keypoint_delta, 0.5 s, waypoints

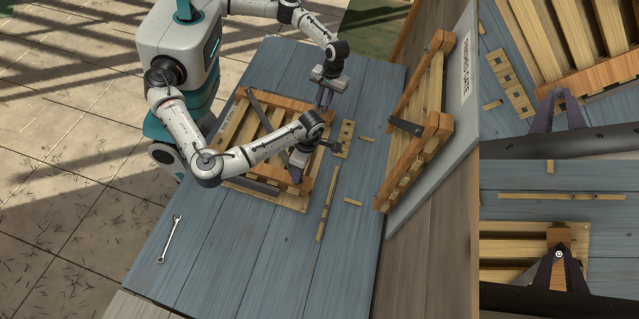R 195 935 607, 0 100 0, -48 0 -87, 21. L 319 935 923, 0 100 -1, -81 0 58, 21. Base. Camera 1023, 0 81 58, 100 0 0

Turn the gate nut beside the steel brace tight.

R500500501457500501544500496 L500500500497500459504500541 B500500500
